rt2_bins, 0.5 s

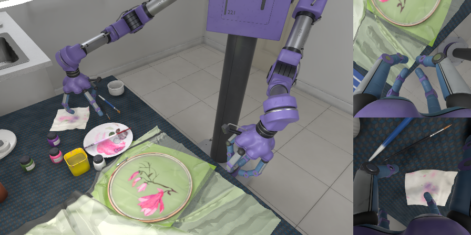R 468 -700 43, -2 0 -100, 94 -34 -2, 107, tips 0 -61 179, 146 0 157, 0 66 179, -143 0 160. L 690 100 144, 6 -29 -96, -56 -80 21, 35, tips 0 27 179, 27 0 179, 0 -27 179, -26 0 179. Camera 1280 70 844, -72 -23 -66, -32 95 1

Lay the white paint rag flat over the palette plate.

0 128 128 138 128 128 128 120 128 128 128 128 128 128 128 128 128 128 128 128 128 128 128 128 128 128 210 128 128 128 128 128 128 128 128 128 128 128 128
